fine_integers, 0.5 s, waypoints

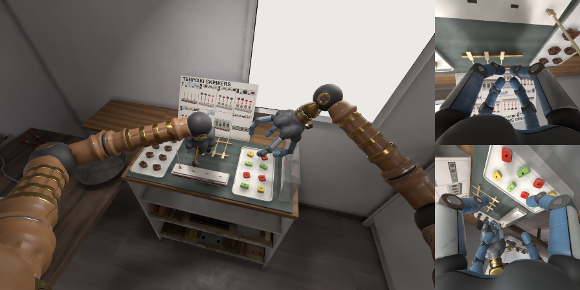R 719 -111 191, 9 54 -84, -95 29 9, 112, tips 0 -66 179, 66 0 179, 0 66 178, -66 0 178. L 750 164 123, 53 13 -84, -62 74 -27, 22, tips 0 20 179, 21 0 179, 0 -21 179, -21 0 179. Base. Head 7 45. Camera 119 10 759, 70 9 -71, 12 -99 0
71876,-11059,19125,-15701,21728,5576,11179,0,-6554,17860,6579,2,17871,-1,6585,17836,-6584,2,17837,74983,16387,12255,-9618,23814,-1075,2186,0,2048,17884,2069,30,17894,-1,-2098,17910,-2057,-32,17861,0,0,0,1214,7789

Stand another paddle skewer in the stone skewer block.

71871,-11112,19115,-15694,21718,5595,11221,0,-6523,17857,6607,2,17840,-1,6610,17840,-6610,2,17840,84459,15338,8104,-9901,28843,2372,2179,0,2055,17885,2125,-44,17910,-2,-2088,17929,-2048,-38,17862,0,5,5,1218,7793
